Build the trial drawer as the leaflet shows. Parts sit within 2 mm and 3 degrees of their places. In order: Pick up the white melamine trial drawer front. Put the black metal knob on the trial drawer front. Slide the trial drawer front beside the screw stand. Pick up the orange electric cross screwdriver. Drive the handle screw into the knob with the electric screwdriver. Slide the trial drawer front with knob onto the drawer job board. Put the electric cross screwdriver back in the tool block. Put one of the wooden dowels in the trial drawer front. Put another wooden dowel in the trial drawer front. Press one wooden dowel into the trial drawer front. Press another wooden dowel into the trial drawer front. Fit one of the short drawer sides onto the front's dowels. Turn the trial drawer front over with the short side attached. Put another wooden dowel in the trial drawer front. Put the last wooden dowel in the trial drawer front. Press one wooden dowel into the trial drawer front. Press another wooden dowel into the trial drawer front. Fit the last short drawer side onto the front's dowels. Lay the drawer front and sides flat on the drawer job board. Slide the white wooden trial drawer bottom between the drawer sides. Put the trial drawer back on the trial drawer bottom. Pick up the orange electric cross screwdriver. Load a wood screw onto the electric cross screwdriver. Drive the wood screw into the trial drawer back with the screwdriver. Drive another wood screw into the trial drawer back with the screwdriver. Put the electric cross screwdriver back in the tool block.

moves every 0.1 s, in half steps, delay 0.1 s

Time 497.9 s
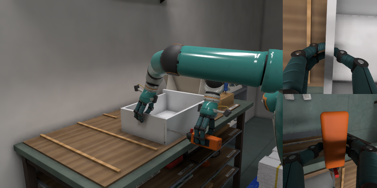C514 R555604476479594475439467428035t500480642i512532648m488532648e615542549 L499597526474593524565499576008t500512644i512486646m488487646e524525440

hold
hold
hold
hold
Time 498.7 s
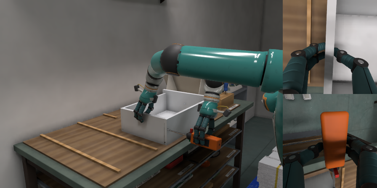C514 R555604476479594475439467428035t500480642i512532648m488532648e615542549 L499597526474593524565499576008t500512644i512486646m488487646e524525440

R491496510
hold
hold
hold
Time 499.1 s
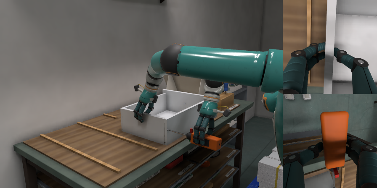C514 R555604476479594475439467428035t500480642i512532648m488532648e615542549 L499597526474593524565499576008t500512644i512486646m488487646e524525440

hold
hold
hold
hold
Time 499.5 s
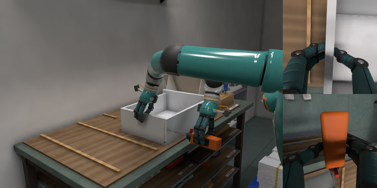C514 R555604476479594475439467428035t500480642i512532648m488532648e615542549 L499597526474593524565499576008t500512644i512486646m488487646e524525440

hold
hold
hold
hold
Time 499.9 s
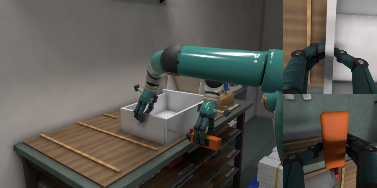C514 R555604476479594475439467428035t500480642i512532648m488532648e615542549 L499597526474594524565499576008t500512644i512486646m488487646e524525440

hold
hold
hold
hold
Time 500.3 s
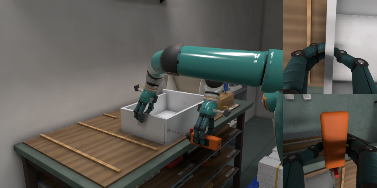C514 R555604476479594475439467428035t500480642i512532648m488532648e615542549 L499597526474594524565499576008t500512644i512486646m488487646e524525440

hold
hold
hold
hold
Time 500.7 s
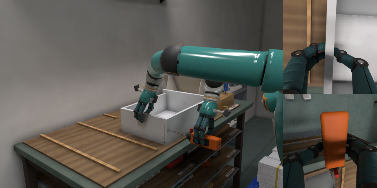C514 R555604476479594475439467428035t500480642i512532648m488532648e615542549 L499597526474594524565499576008t500512644i512486646m488487646e524525440

hold
hold
hold
hold
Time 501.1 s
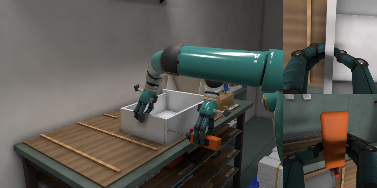C514 R555604476479594475439467428035t500480642i512532648m488532648e615542549 L499597526474594524565499576008t500512644i512486646m488487646e524525440

hold
hold
hold
hold
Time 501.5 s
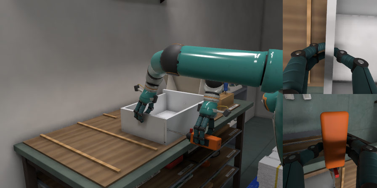C514 R555604476479594475439467428035t500480642i512532648m488532648e615542549 L499597526474594524565499576008t500512644i512486646m488487646e524525440

hold
hold
hold
Rt500530484m500468489
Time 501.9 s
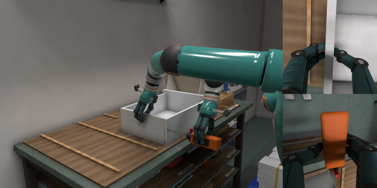C514 R555604476479594475439467428035t500480642i512532648m488532648e615542549 L499597526474594524565499576008t500512644i512486646m488487646e524525440

hold
hold
hold
R492496512 L508510494
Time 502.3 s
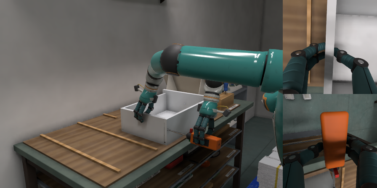C514 R555604476479594475439467428035t500480642i512532648m488532648e615542549 L499597526474594524565499576008t500512644i512486646m488487646e524525440

R489496515 L510510493
R487496516
R486494517 L512512493t500471482i500527486
R486494517t500527488i500468488m500468488
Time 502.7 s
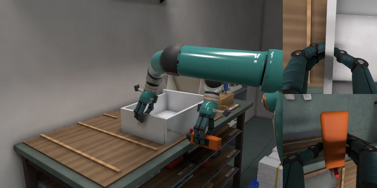C514 R555604477479594475439467428035t500480642i512532648m488532648e615542549 L499597526474593524565499576008t500512644i512486646m488487646e524525440

Lt500470481i500526487
R486496517
hold
hold
